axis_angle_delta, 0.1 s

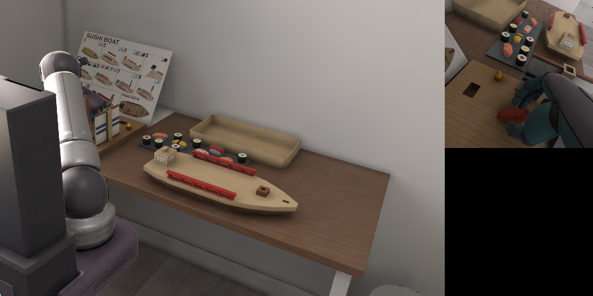R 555 383 62, 31 1 -95, 3 -100 0, 27, tips 15 26 125, 23 68 126, 6 68 125, -10 40 66, -21 39 59. Base. Camera -534 -589 721, 81 37 -46, 46 -88 10

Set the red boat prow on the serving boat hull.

position: -0.1 0.0 -1.1; rotation: 0.97 -0.22 0.13 0.1; gripper: 2.7; thumb: 0.0 0.0 0.0; index: 0.0 0.0 0.0; middle: 0.0 0.0 0.0; ring: 0.0 0.0 0.0; little: 0.0 0.0 -0.1
base: 0.0 0.0 0.0
